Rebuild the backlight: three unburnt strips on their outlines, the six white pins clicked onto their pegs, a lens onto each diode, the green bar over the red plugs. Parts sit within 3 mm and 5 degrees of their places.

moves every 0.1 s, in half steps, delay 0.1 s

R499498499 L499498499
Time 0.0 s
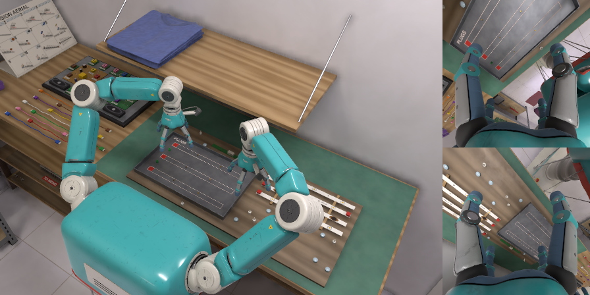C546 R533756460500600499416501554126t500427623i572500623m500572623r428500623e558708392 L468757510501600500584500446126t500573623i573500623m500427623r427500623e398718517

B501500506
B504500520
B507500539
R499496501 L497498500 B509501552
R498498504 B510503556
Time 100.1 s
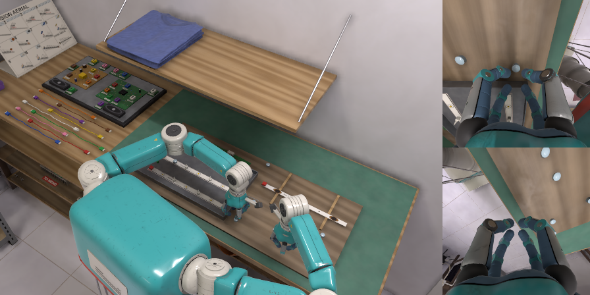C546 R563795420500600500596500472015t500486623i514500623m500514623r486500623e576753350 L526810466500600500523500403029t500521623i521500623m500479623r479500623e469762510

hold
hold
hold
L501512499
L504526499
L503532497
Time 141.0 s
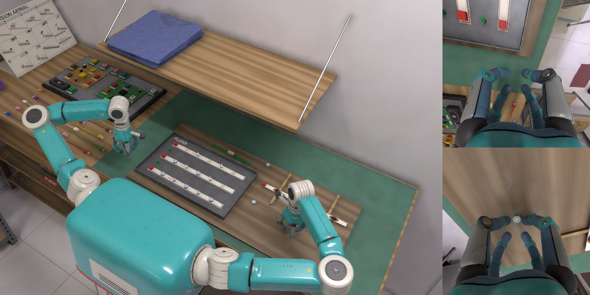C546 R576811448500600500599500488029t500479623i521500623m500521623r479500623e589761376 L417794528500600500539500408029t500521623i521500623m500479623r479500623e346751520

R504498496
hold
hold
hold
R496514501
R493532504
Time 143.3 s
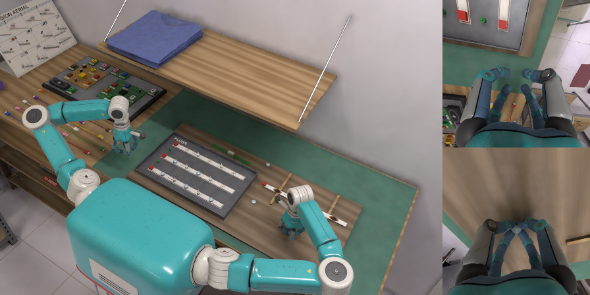C546 R574814449500600500599500488012t500488622i513500622m500513622r487500622e590763380 L417794528500600500539500408029t500521623i521500623m500479623r479500623e346751520

R432480562
R423492570
R420496570e493514606
R420498570
R420498570
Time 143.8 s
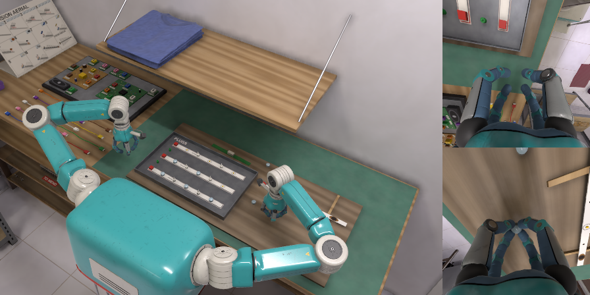C546 R555810466500600500599500488012t500488622i513500622m500513622r487500622e589767406 L417794528500600500539500408029t500521623i521500623m500479623r479500623e346751520

R422500572
R422498572
R420496570
R420496570
R423498570
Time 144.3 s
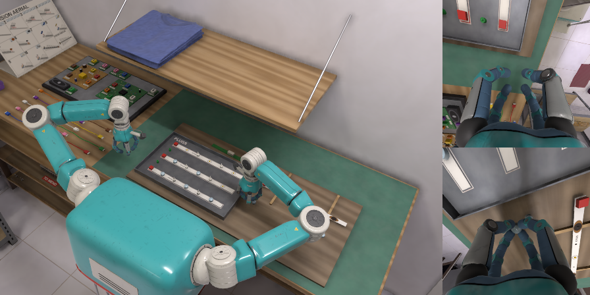C546 R534810485500600500599500488012t500488622i513500622m500513622r487500622e578770433 L417794528500600500539500408029t500521623i521500623m500479623r479500623e346751520

R423498567
R429498562
R441498554
R457498539
R473496523
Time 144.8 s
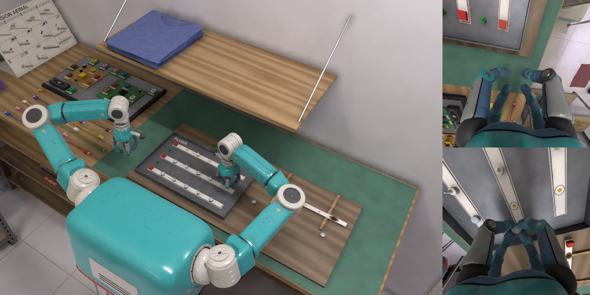C546 R516811502500600500599500488012t500488622i513500622m500513622r487500622e563769450 L417794529500600500539500408029t500521623i521500623m500479623r479500623e346751520

R487496510
hold
hold
hold
hold
R500516497
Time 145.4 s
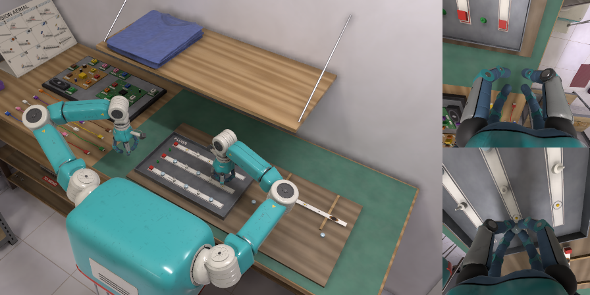C546 R514811504500600500599500488012t500488622i513500622m500513622r487500622e562769451 L417794528500600500539500408029t500521623i521500623m500479623r479500623e346751520

R500532497
R500532497
R500522497t500506497i491500496m500491496r509500496
R499514499t500502499i497500499m500497499r503500499
R500508500t500499500i501500500m500501500r499500500
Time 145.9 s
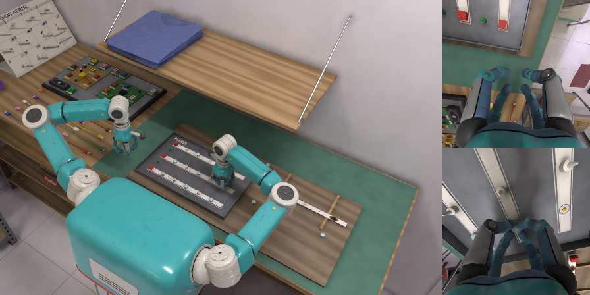C546 R514818504500600500599500488012t500488622i513500622m500513622r487500622e562773450 L417794528500600500539500408029t500521623i521500623m500479623r479500623e346751520

R500502500t500498500i502500500m500502500r498500500
R500500497t500498500i502500500m500503500r498500500
R500498497m500502500
R499494499m500501500
R499484499t500499500
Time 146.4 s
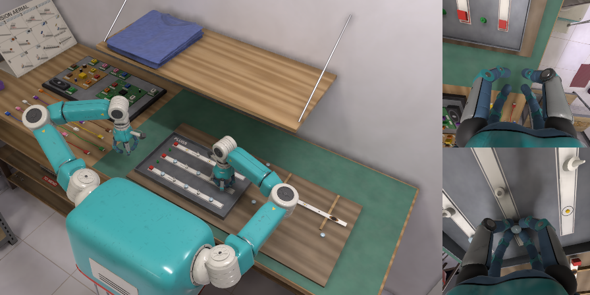C546 R514818504500600500599500488018t500485623i515500623m500516623r485500623e562773450 L417794528500600500539500408029t500521623i521500623m500479623r479500623e346751520

R499478499t500503500i496500500m500497500r503500500
R499482499t500504500m500496500r504500500
R500488500i495500500
R500496500t500504500i495500500m500496500r504500500
R499500499t500504500i495500500m500496500r504500500
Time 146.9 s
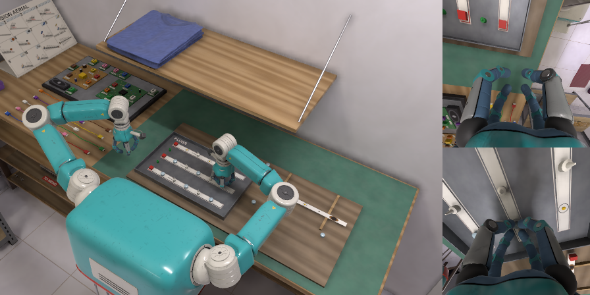C546 R514815504500600500599500488011t500488623i512500623m500513623r488500623e562771451 L417794528500600500539500408029t500521623i521500623m500479623r479500623e346751520

R499502499t500504500i495500500m500496500r504500500
R499502499t500504500i495500500m500496500r505500500
R500506497t500504500i494500500m500495500r505500500
R500510497t500505500i499500499m500495500r501500500
R500516497m500494499
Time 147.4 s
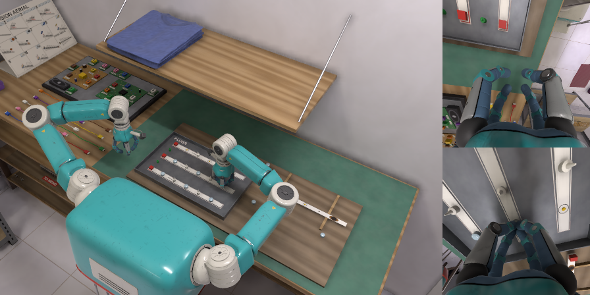C546 R514816504500600501599500488003t500493624i508500625m500509624r491500624e562772450 L417794528500600500539500408029t500521623i521500623m500479623r479500623e346751520

R500520497t500504498i492500496m500495497r506500497
R500522497t500507495i487500493m500491494r511500494
Ri487500494
hold
hold
R500510497t500506497
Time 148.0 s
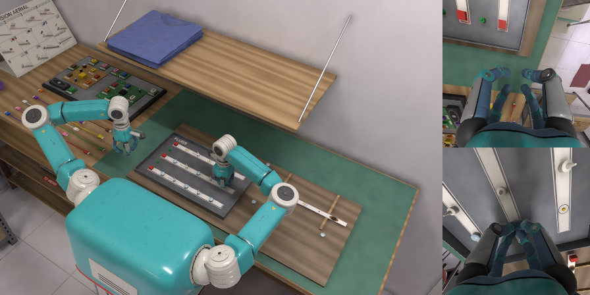C546 R514816504500600501599500488001t500494623i508500624m500508623r491500624e562772450 L417794528500600500539500408029t500521623i521500623m500479623r479500623e346751520

R502496496t500505497
R514478489t500500498i493500496m500497497r506500496
R530464480t500491500i505500498m500507500r495500499
R553468463t500486500i513500499m500514501r487500500
R575482448t500487501i513500500m500513502
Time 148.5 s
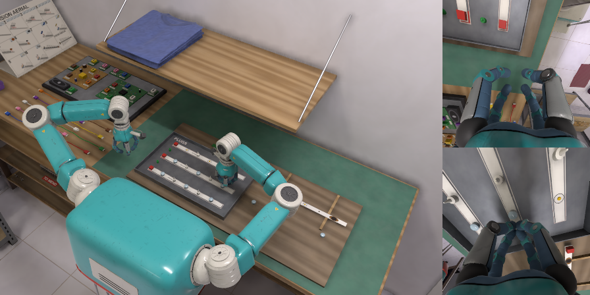C546 R520811500500600500599500488012t500487623i511500622m500512622r488500622e567769446 L417794528500600500539500408029t500521623i521500623m500479623r479500623e346751520

R586494443r490500501
R585496444
R576498450m500502500
R566498456
R547498469
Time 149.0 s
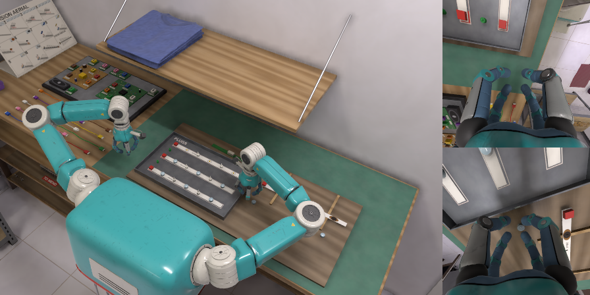C546 R542811486500600500599500488029t500479623i521500623m500521623r479500623e581769427 L417794528500600500539500408029t500521623i521500623m500479623r479500623e346751520

R530498480
R513496490
hold
R499498499
hold
hold
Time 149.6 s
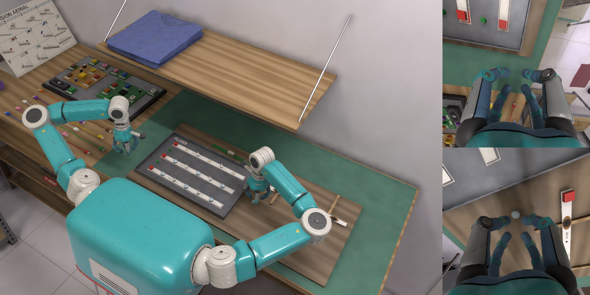C546 R546811484500600500599500488029t500479623i521500623m500521623r479500623e583769423 L417794528500600500539500408029t500521623i521500623m500479623r479500623e346751520

R493514504
R488530508
R491534505
R497530500t500505500i495500500m500496500r505500500
R499522499t500506500i494500500m500495500
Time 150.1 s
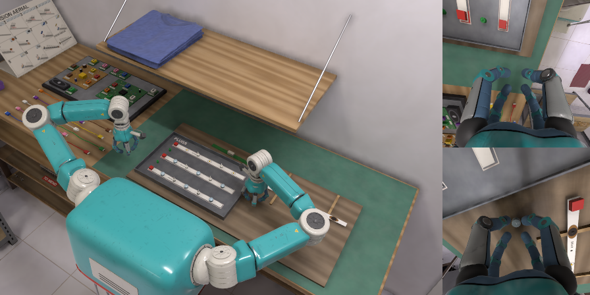C546 R544818485500600500599500488028t500480623i520500624m500520623r479500623e583773424 L417794528500600500539500408029t500521623i521500623m500479623r479500623e346751520

R499514499t500506500m500495500r505500500
R499506499t500505500i495500500m500495500r506500500
R499502499t500503499i495500498m500495498r505500498
Rt500507496i489500495m500490495r510500495
Rt500509495i486500493m500487493r513500493
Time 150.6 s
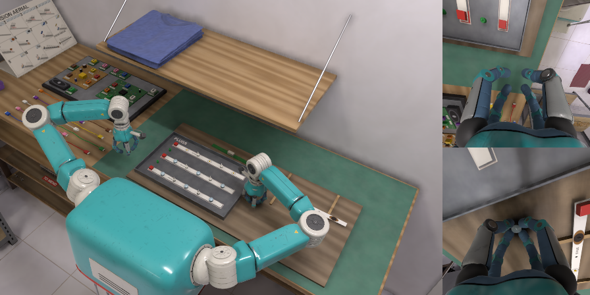C546 R544820485500600500599500488015t500486623i514500623m500515623r486500623e583774424 L417794528500600500539500408029t500521623i521500623m500479623r479500623e346751520

Rm500488494
hold
hold
R500488497m500488494
R500476500
R494460508
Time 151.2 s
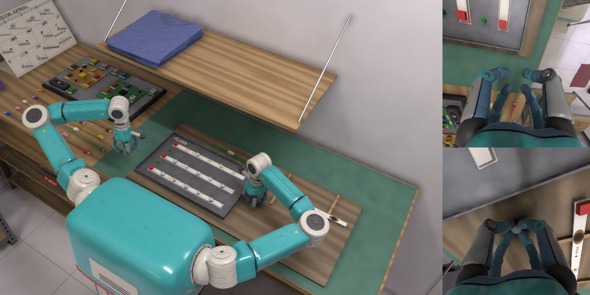C546 R544818485500600500599500488012t500488622i512500622m500514622r487500622e583773424 L417794528500600500539500408029t500521623i521500623m500479623r479500623e346751520

R487452521
R476462545
R467478567
R460490577
R457494580500500500500
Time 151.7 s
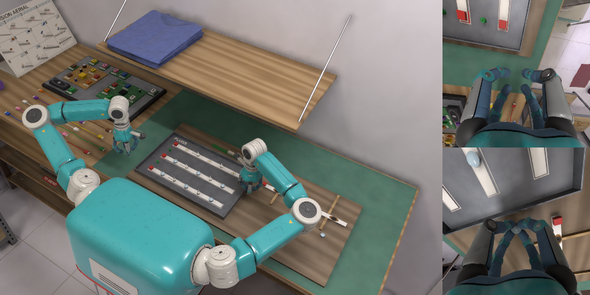C546 R537811499500600500599500488012t500488622i512500622m500514622r487500622e575769438 L417794529500600500539500408029t500521623i521500623m500479623r479500623e346751520

R458498578
R460498577
R463498571
R466498560
R476498542
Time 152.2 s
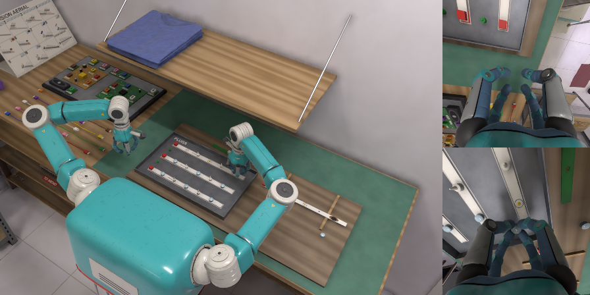C546 R527811518500600499599500488012t500488622i512500622m500514622r487500622e558768454 L417794529500600500539500408029t500521623i521500623m500479623r479500623e346751520

R487496527
R494496511
hold
hold
hold
hold
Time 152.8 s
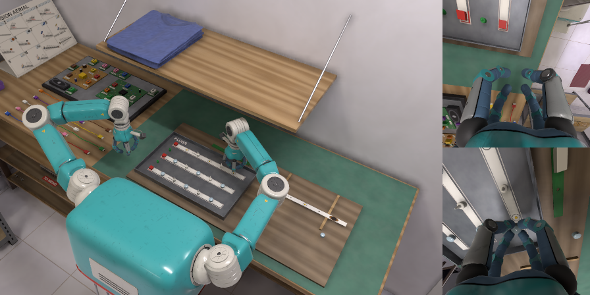C546 R525811522500600500599500488012t500488622i512500622m500514622r487500622e554767456 L417794528500600500539500408029t500521623i521500623m500479623r479500623e346751520

R497514500
R497528500
R497530500
R499522499t500506498i491500496m499491496r509500496
R499514499t500502499i497500499m500497499r503500499
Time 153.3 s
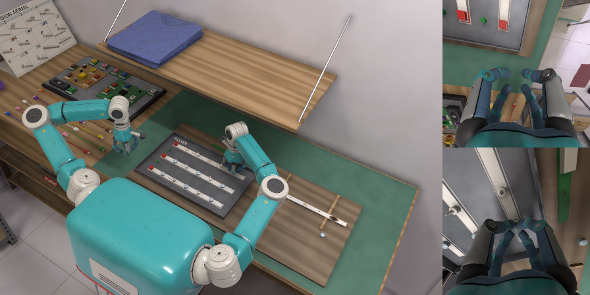C546 R525817522500600500599500488012t500488622i512500623m500514622r487500622e554771456 L417794529500600500539500408029t500521623i521500623m500479623r479500623e346751520

R499508499t500499500i501500500m500501500r499500500
Rt500498500i502500500m500502500r498500500
Rt500498500m500502500r498500500
Ri501500500
R499494499
R499486499t500499500i502500500
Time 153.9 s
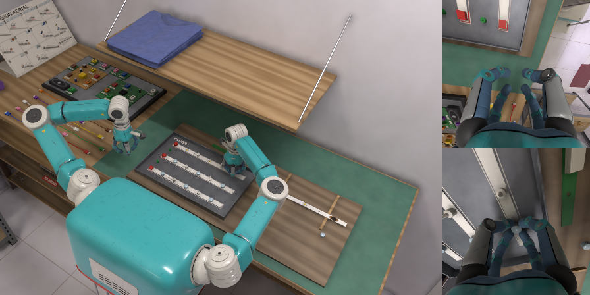C546 R525818522500600500599500488018t500485623i515500623m500516623r484500623e554771456 L417794529500600500539500408029t500521623i521500623m500479623r479500623e346751520

R500478500t500503500i496500500m500497500r503500500
R501480499t500504500m500496500r504500500
R500488497
R499496499t500504500i495500500m500496500r504500500
R499500499t500504500i495500500m500496500r504500500
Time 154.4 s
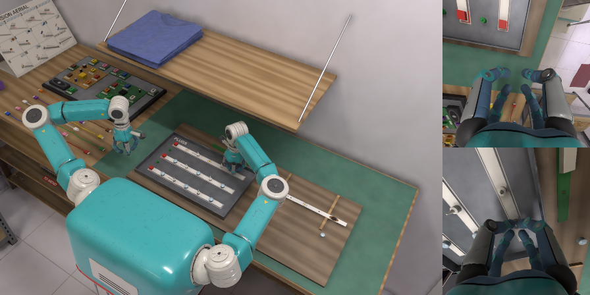C546 R525815522500600500599500488011t500488623i511500623m500513623r487500623e554770456 L417794528500600500539500408029t500521623i521500623m500479623r479500623e346751520

R499502499t500504500i495500500m500496500r504500500
R500502497t500504500i495500500m500495500r504500500
R499506499t500504500i494500499m500495500r505500500
R499510499t500505500i499500499m500495500r505500500
R499516499i499500499r501500500
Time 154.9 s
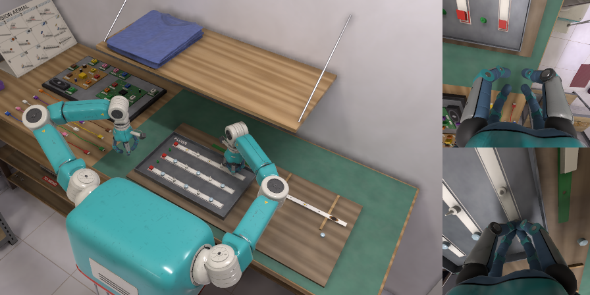C546 R525816522500600500599500488003t500493624i507500624m500509624r491500624e554770456 L417794528500600500539500408029t500521623i521500623m500479623r479500623e346751520

R499520499t500504497i492500496m500494496r506500496
R499522499t500506495i488500494m500490494r509500494
hold
hold
hold
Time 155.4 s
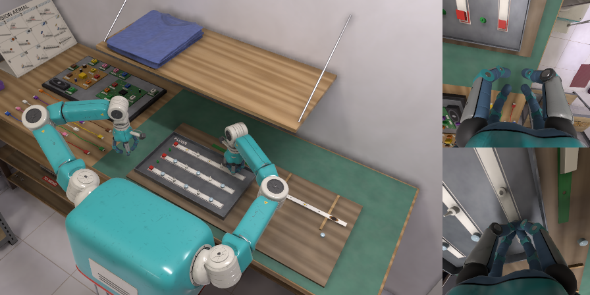C546 R525816522500600501599500488001t500494623i508500624m500509624r491500623e554770456 L417794528500600500539500408029t500521623i521500623m500479623r479500623e346751520

R499508499
R502494496
R513476485499504501500t500500499i494500496m500496497r504500497
R528462471500508500500t500491500i506500498m500507499r494500499
R552468450500512500500t500486500i513500499m500513500r487500500
R570486434500516500500t500487501i513500500m500513501r488500501
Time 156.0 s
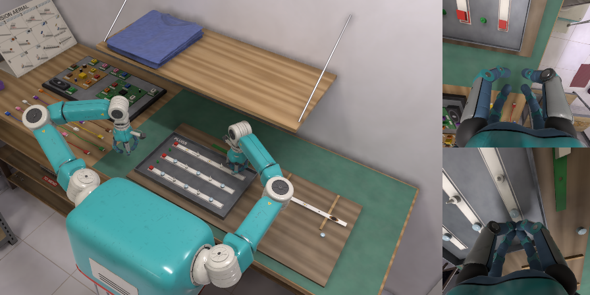C546 R531811516500600500599500483012t500487623i511500622m500512622r488500622e561768451 L417794528500600500539500408029t500521623i521500623m500479623r479500623e346751520

R578496426500518500500
R578496423500518500500
R578496423499518501500t500499500
R578498426499518501500r499500500
R578498426499518499500
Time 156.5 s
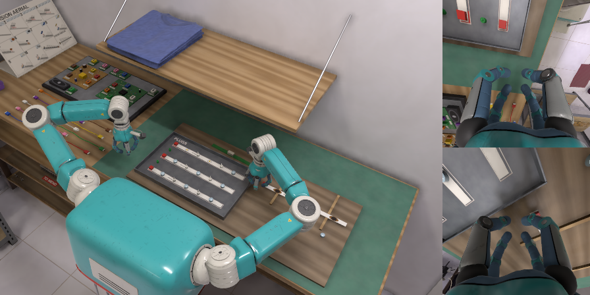C546 R552811497499600500594501467029t500479623i521500623m500521623r479500623e580769430 L417794528500600500539500408029t500521623i521500623m500479623r479500623e346751520

R578498426499518499500
R580498424500518500500
R580498424500518500500
R580496424500516500500
R578496426500516500500
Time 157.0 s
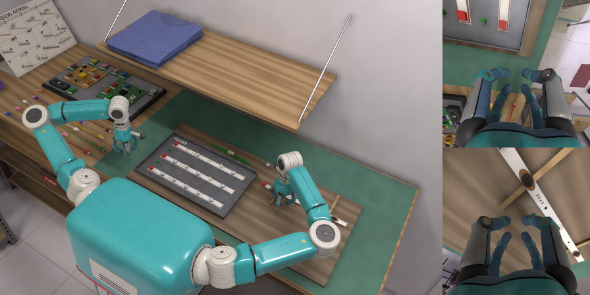C546 R574811477500600500588500452029t500479623i521500623m500521623r479500623e589767406 L417794528500600500539500408029t500521623i521500623m500479623r479500623e346751520

R580498424500518500500
R580498424500518500500
R578498426499518499500
R578498426499518499500
R571498432500516500500
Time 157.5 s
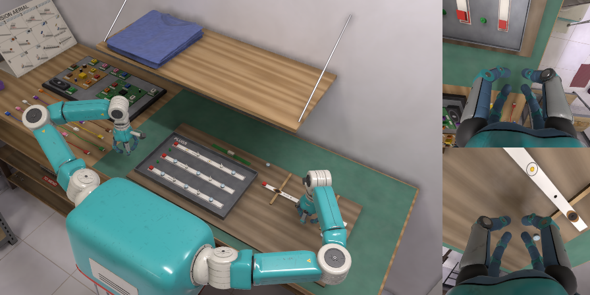C546 R595811457500600500578500438029t500479623i521500623m500521623r479500623e590764385 L417794528500600500539500408029t500521623i521500623m500479623r479500623e346751520

R561496442500512500500
R543496459500508500500
R526498472500506500500
R512498486
hold
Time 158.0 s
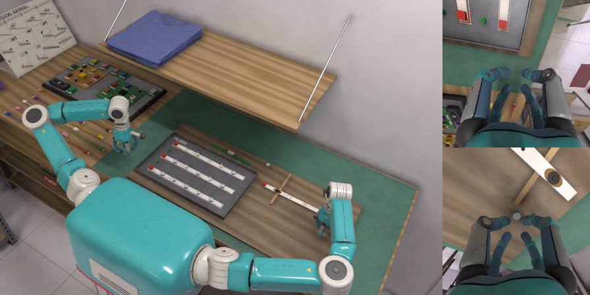C546 R606811447500600500574500432029t500479623i521500623m500521623r479500623e589761377 L417794528500600500539500408029t500521623i521500623m500479623r479500623e346751520

hold
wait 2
R497514506t500502499i498500499m500497499r502500499
R497530511t500506498i493500497m500492497r507500497
R498536507t500501500i499500500m500498499r501500500
R499530501t500503499i495500499m500495498r505500499
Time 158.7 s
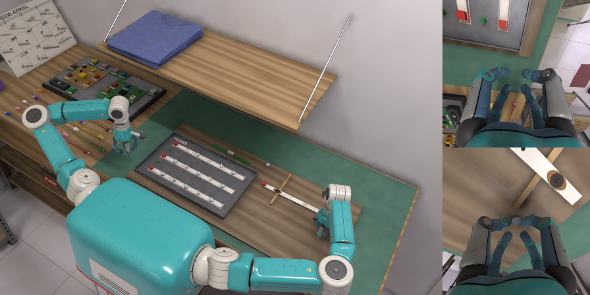C546 R606816449500600500574500432021t500482622i517500621m500517622r483500621e590764378 L417794529500600500539500408029t500521623i521500623m500479623r479500623e346751520

R499522499t500499501i501500502m500502502r499500502
R499514499t500501500i498500500m500498500r501500500
R500506500t500501501i500500501m500500501r500500501
R499502499t500504501i496500501m500496501r504500501
hold
